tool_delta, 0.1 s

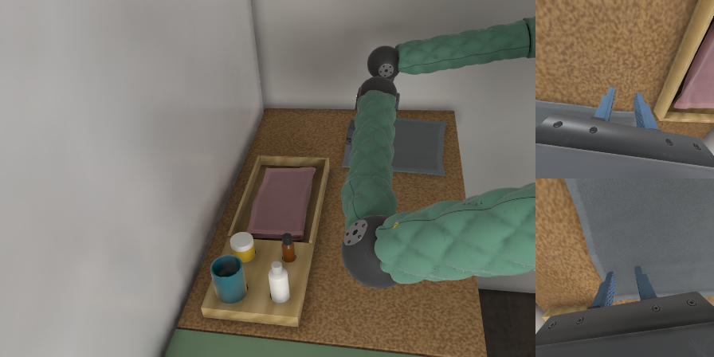R 211 817 1290, -14 99 3, 96 14 -25, 34. L 167 817 1124, -14 99 3, -96 -14 25, 34. Base. Camera 875, -6 59 80, 99 10 0

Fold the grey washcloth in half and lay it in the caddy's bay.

R543531502493501501503 L453470503507500501503 B500500500
